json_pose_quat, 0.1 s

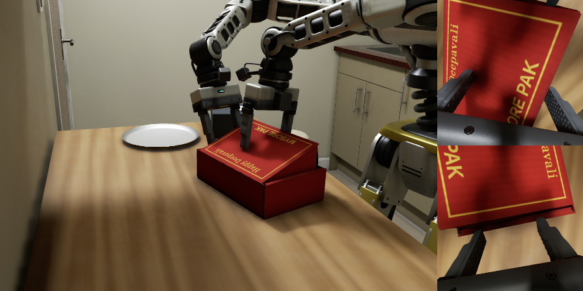R 509 -152 78, -4 42 -91, 100 10 0, 70. L 476 -41 97, 14 1 -99, -99 -10 -14, 97. Base. Camera 1010 728 405, -46 -83 -32, -88 48 1
{"right": {"position": [0.509, -0.152, 0.078], "rotation": [0.158, -0.657, -0.723, -0.145], "gripper": 0.070}, "left": {"position": [0.476, -0.041, 0.097], "rotation": [0.052, -0.739, 0.670, -0.047], "gripper": 0.097}, "base": [0.000, 0.000, 0.000]}

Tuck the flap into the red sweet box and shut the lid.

{"right": {"position": [0.509, -0.153, 0.069], "rotation": [0.154, -0.658, -0.724, -0.139]}, "left": {"position": [0.466, -0.042, 0.088], "rotation": [0.047, -0.738, 0.672, -0.042], "gripper": 0.103}}
